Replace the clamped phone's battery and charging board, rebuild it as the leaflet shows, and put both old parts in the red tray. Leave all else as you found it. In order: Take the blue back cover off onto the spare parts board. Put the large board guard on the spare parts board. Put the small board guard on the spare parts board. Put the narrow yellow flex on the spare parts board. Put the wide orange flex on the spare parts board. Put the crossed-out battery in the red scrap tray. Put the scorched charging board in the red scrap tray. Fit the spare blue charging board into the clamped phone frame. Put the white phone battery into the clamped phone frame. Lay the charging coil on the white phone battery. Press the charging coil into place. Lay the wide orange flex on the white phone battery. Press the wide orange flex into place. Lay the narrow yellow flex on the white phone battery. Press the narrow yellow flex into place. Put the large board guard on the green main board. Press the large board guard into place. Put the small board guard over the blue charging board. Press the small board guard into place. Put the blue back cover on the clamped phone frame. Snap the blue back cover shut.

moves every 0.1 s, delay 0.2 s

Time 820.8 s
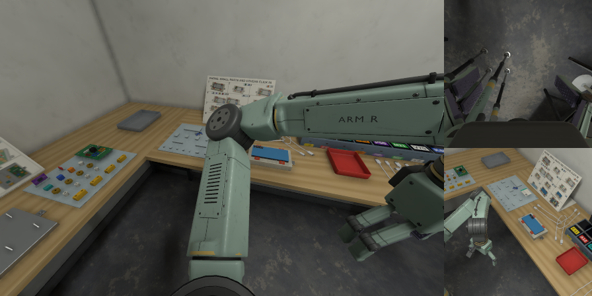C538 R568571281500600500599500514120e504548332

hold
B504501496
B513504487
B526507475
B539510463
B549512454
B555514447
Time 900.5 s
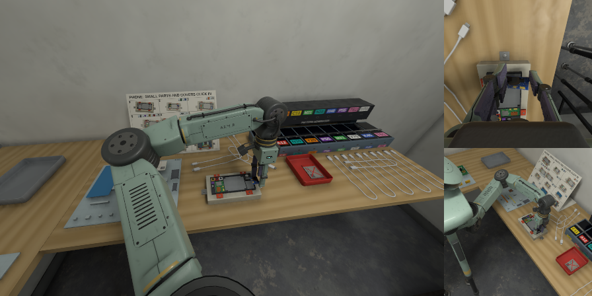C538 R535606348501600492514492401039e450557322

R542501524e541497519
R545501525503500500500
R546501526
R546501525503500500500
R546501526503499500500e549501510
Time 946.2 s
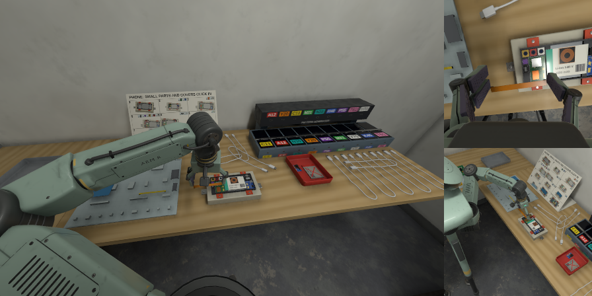C538 R492607345497598521600503499099e417556285

R542500506e525490534
R530506504e519494524
R519512503
R508514502
R502513500
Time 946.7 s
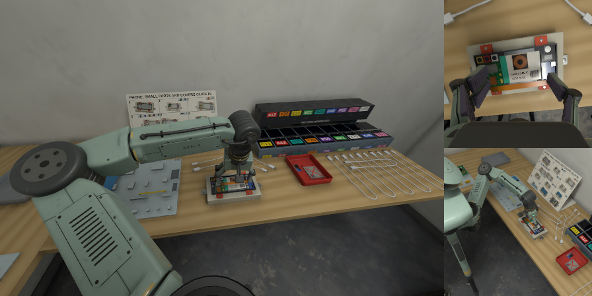C538 R511610348497598521600503499099e429552302

R500508499
hold
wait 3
R500503501
R500506502
R500506501
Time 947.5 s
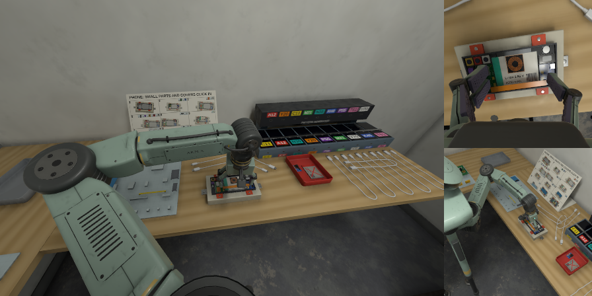C538 R512614348497598521600503499099e429554303

R499504500
R499503500
hold
hold
hold
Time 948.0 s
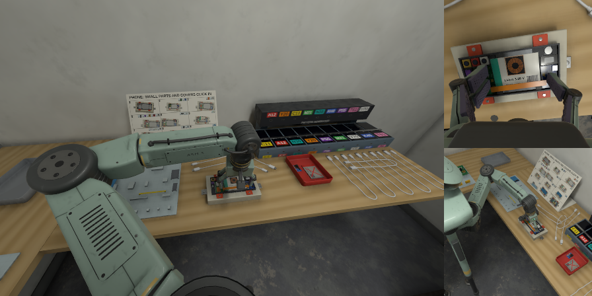C538 R512616348498598521600503499099e429555303

R500500500501500500510
R500500500501500500505
hold
hold
R500498500
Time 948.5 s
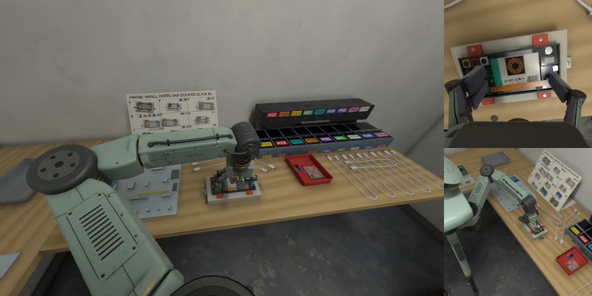C538 R512616348497598522600503499104e429555303

R500495500499500500500
R499494499498499500500
R497495498497498501500
R494496496495496502460
R491496494492494502460
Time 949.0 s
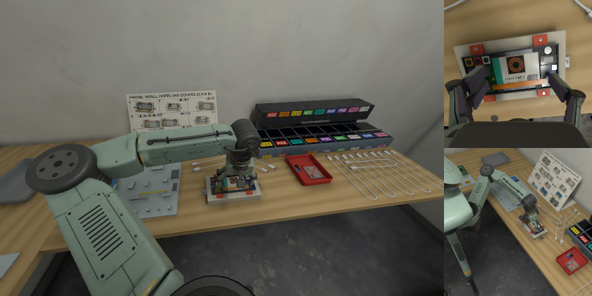C538 R511614348497598520600503500104e429555303

R490496493491493502460e502493499
R490497493491494502460
R491497494492494502460
R493498496494495502468
R496499497496497501500
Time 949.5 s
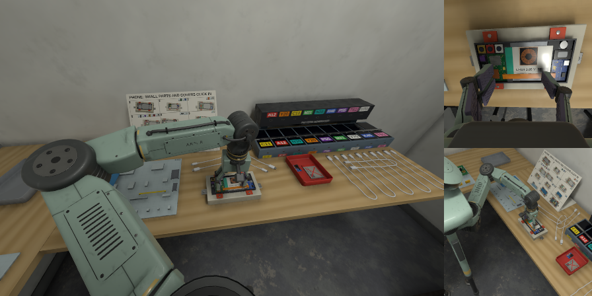C538 R506612345492600505599507510078e430552303

R497502498497499501500
R498505499
R500507500
R500508500
R500509500
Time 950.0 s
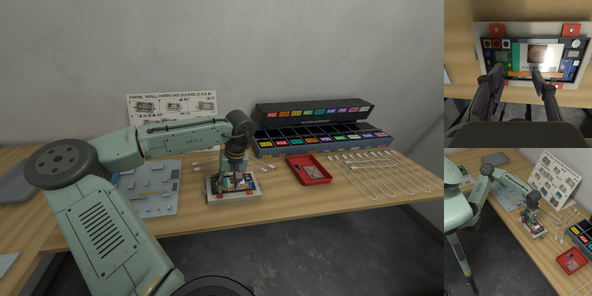C538 R505613344491600499599509513050e430552303

R499509500
hold
hold
R497507500499499502500
hold
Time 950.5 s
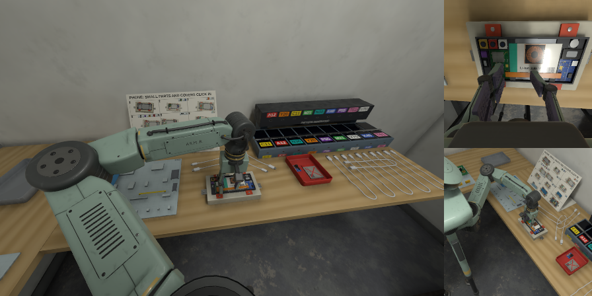C538 R505614344492600500599508513050e429553303

hold
R497499500
R496492500
R491488501501500502500
R484488501502501501540e492493486
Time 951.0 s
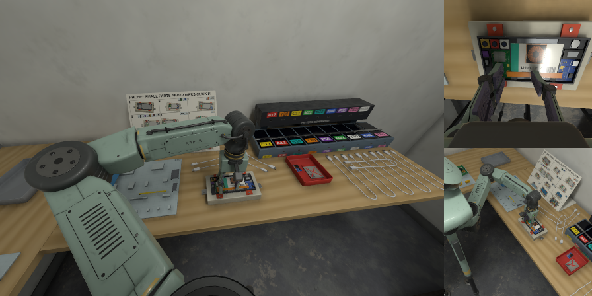C538 R505613344492600499599508514050e429553303

R473493501502502500540e484499478
R464497502503502499540e478506471
R456500503504502499540e476509465
R451501503504503499540e475511460
R448500503504504499537e477513458
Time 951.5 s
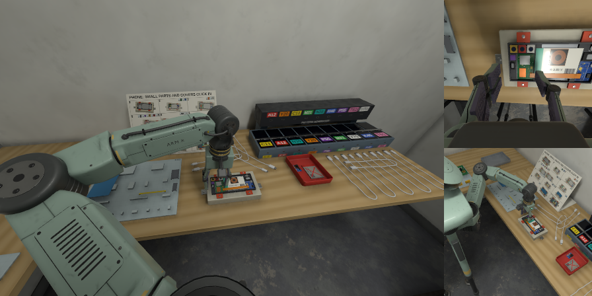C538 R489609345492600504599507511069e420554289

R447500503504503500500e480514459
R449500503504503500500e484514462
R448500504504503499500e486515462
R447500504505503499500e489513462
R449500503505503500500
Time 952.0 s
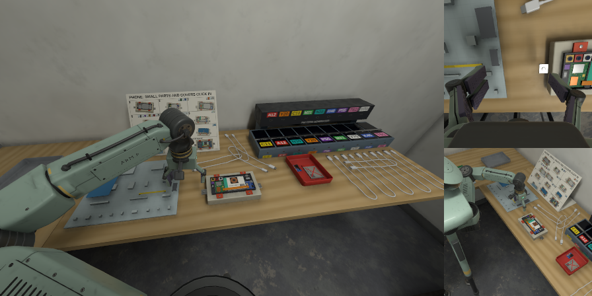C538 R460609346495599512600505505106e410562267

R450500503504502500500
R454501503504502499500
R463505502503502500500e497511481
R472509501502502500500e498508485
R485514501
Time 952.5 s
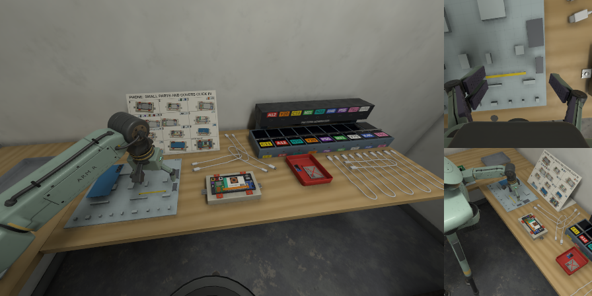C538 R437609348497598519600502501106e407568255

R494519501501500501500
R499518501
R500514500
R500508500
hold
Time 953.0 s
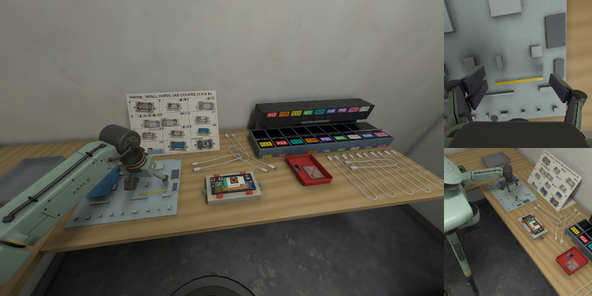C538 R431618348497598521600503500106e406574250

hold
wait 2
R500504499500500499500
R500508499
R500510499
R500508500
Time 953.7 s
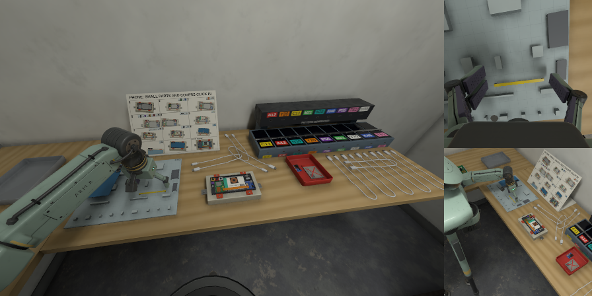C538 R431620348498598521600502500106e406576250

R501506500
R501504500
R500502500
hold
R500500500500500500489
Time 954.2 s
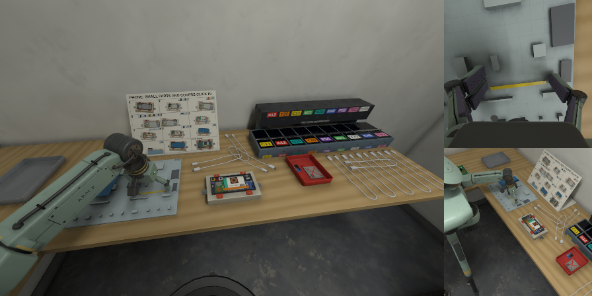C538 R431623348498598521600502500106e406578250

hold
hold
hold
hold
hold
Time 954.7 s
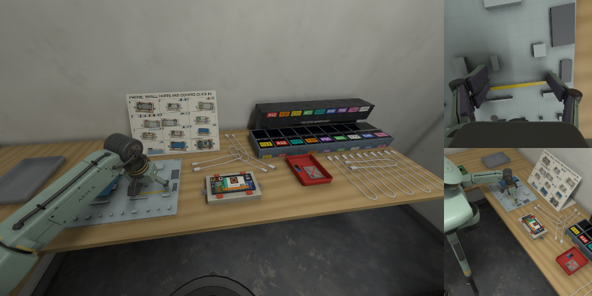C538 R431623348498598521600502500099e406578250

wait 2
R500493500
R500485500e501489502
R500475500e501483502
R502469500
R509474500
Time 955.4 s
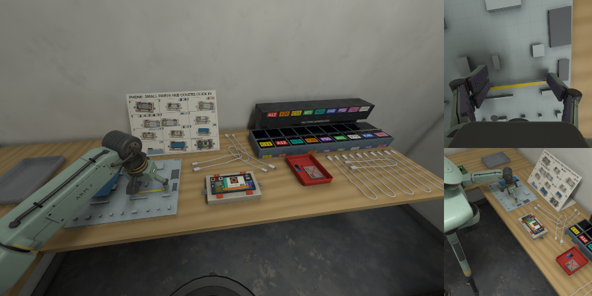C538 R431620348498598521600502500099e406575250

R520483501
R533491502
R542496502e503489519
R547498502e504488522
R550499502e505490526
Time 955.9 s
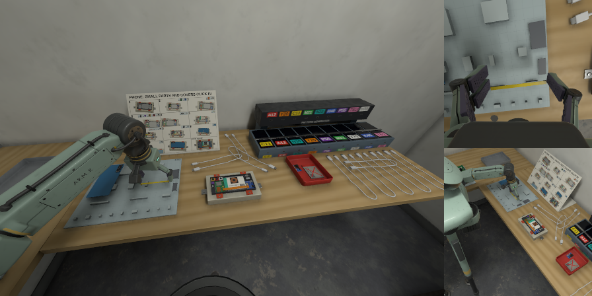C538 R442609348497598521600503500099e407568256

R550499502e506492529
R551499503500500499500e508490532
R551498503e510490534
R551499502e513490536
R550499502e516487536
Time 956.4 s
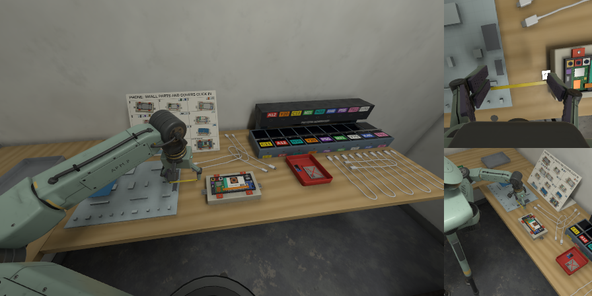C538 R466608349497598521600503500099e410563269

R551498502
R549498502
R548499502
R543500502e524490533
R536501502e521491526
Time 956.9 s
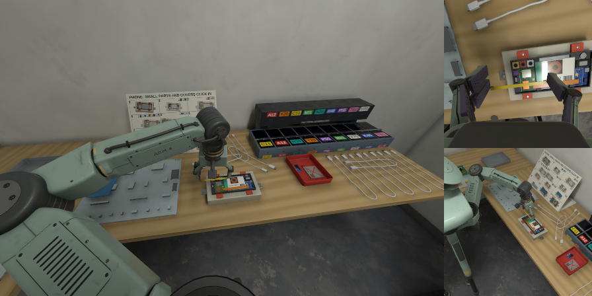C538 R496607351497598521600503500099e422555294

R525506501e514498518
R515512501e508503512
R507515501
R502513500
R500507499
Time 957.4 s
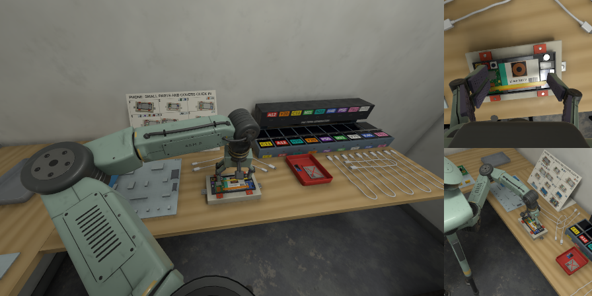C538 R511611352498598521600502500099e429554303

hold
R500500500
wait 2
R499503501
R499506502500499500500
R500506501
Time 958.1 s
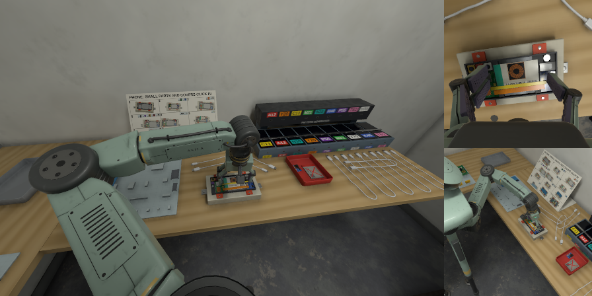C538 R511613351498598521600502500099e429555303

R500505500
R500503500
hold
hold
R500500500500500500510
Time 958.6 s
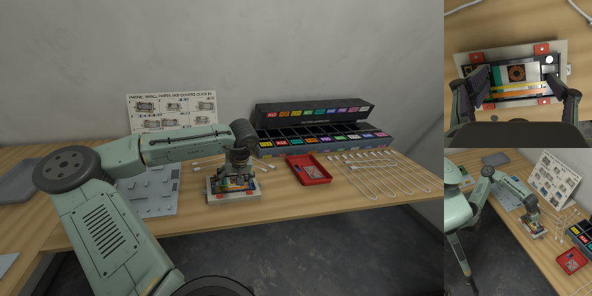C538 R511616352498598521600502501099e429557304

R500500500500500500505
hold
hold
R500499500
R500497500
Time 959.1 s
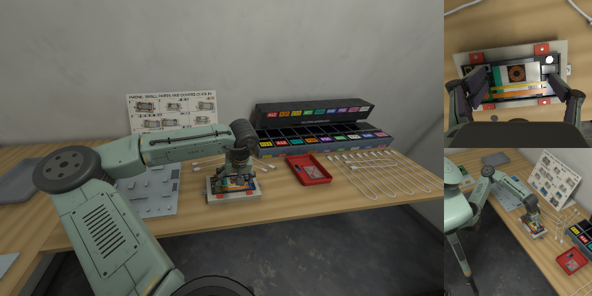C538 R511616352498598521600502501104e429557304

R499494500
R497494499498499501500
R495495497496497501460
R493496495493495502460
R491497494491494502460
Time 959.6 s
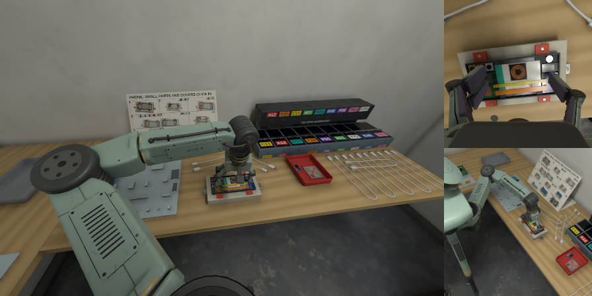C538 R510614352497598519600503502104e429556304

R490497493491494502460
R490497493492495503460e503493500
R492497495493495503500e502493500
R495498496494496502500e502496501
R497501498
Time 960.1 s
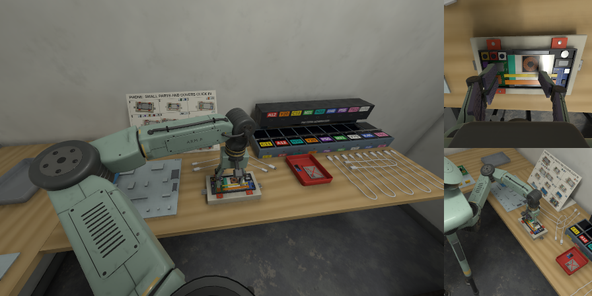C538 R505612348492600504599508512068e430554304

R498503499498499500500
R499506499
R500509500
R500510500
R499512500
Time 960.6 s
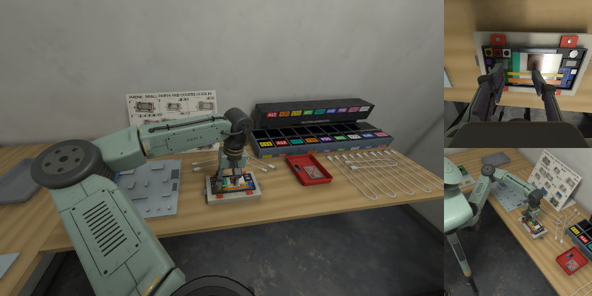C538 R504613347491600499599509515050e430553304

hold
hold
hold
R496502500499500503500
R495495500
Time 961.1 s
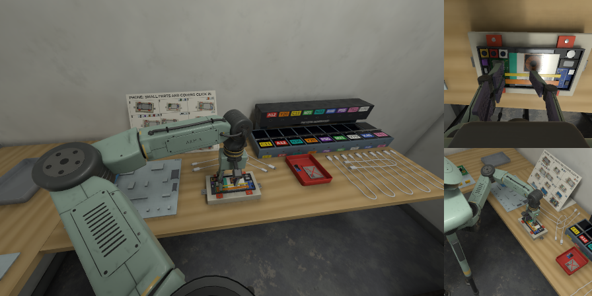C538 R505614348493600500599507514050e430555304

R492489502
R487486505501500501490
R478490509e491495487
R469497513502500500500
R462500517502500500500
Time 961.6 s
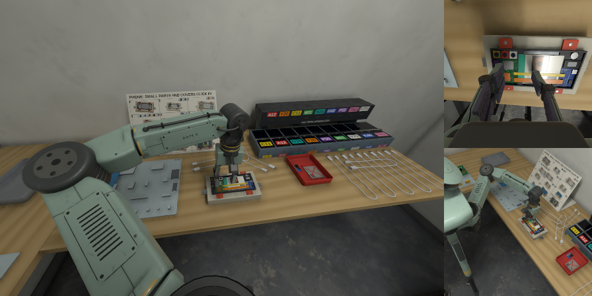C538 R499609349492600500599508514042e428553301

R457500519503500499500
R455500519503500499500e484507478
R454500519503500499500e487505480
R455500519503501500500e489506483
R455500519503501500500e490507484
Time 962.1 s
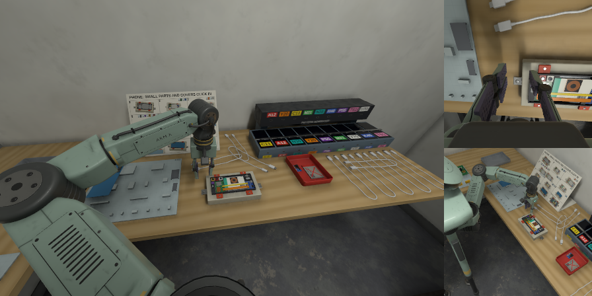C538 R478609358493600504599506515040e421556292

R456500519503500499500e492507487
R456501518e493507489
R464502515502500500500
R470503513502500500500
R481509508502500500500
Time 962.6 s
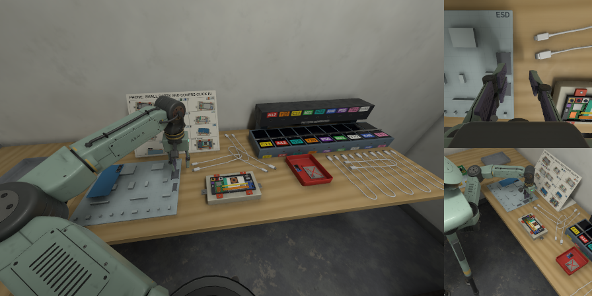C538 R454610368495600508599504514040e416560284

R490515504
R497515502
R500512501
R500507500
hold
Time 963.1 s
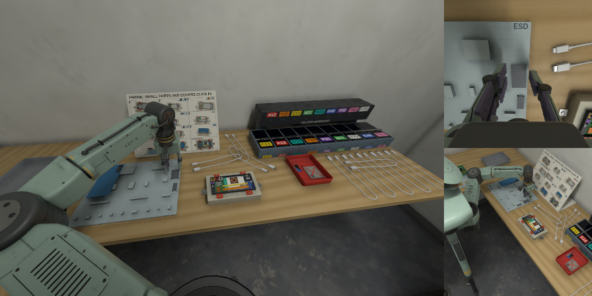C538 R447615371495599510599503514040e414565283

hold
R501500500
hold
hold
hold
R500505499
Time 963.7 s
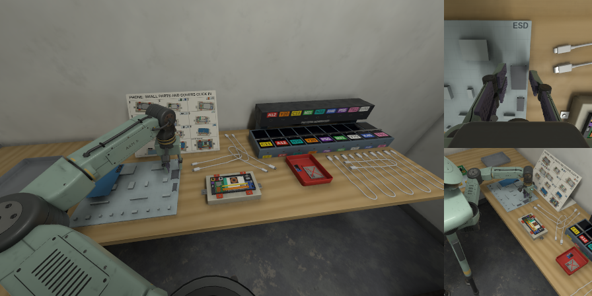C538 R447617371495599510599503514040e414566283

R500509499500499500500e499501498
R500510500
R500508500500499500500
R501505500
R500503500
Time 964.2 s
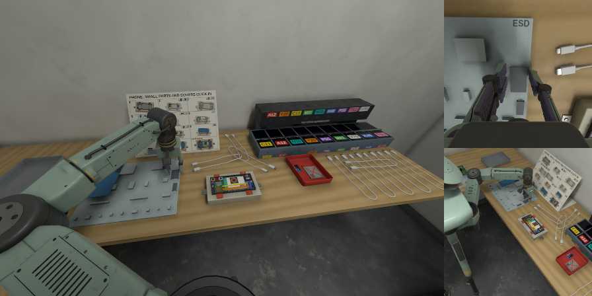C538 R447620371495599510599503516040e414567283

hold
hold
R500500500500500500487
hold
hold
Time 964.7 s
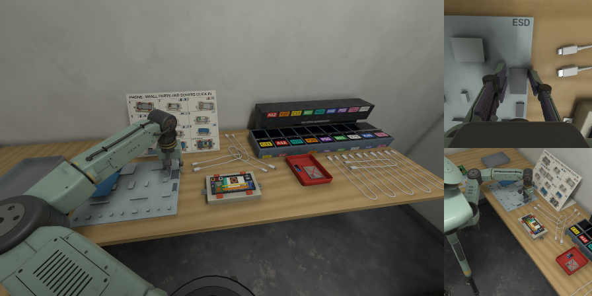C538 R447621371495599510599503516040e414567282

hold
hold
R500500500500500500495
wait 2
R500492500
R501483500
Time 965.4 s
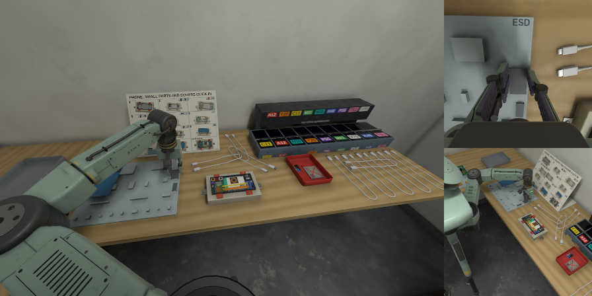C538 R447621371495599510599503516031e414567282

R502475499
R505472497e503484500
R517478492e503485500
R529488487e503489501
R539495483e503493503
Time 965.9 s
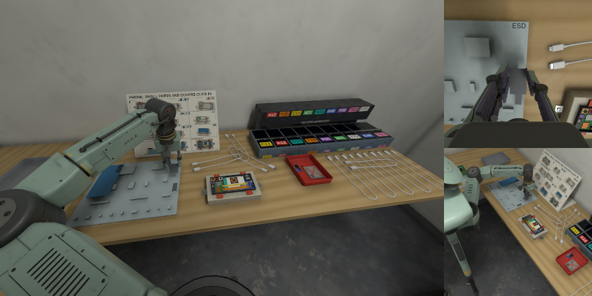C538 R451610369495599510599503516031e415561283

R544496481499501500500e504494506
R546496480e505493508
R547496480500501499500e507492510
R548496479500501499500e508492512
R546496479e511490515
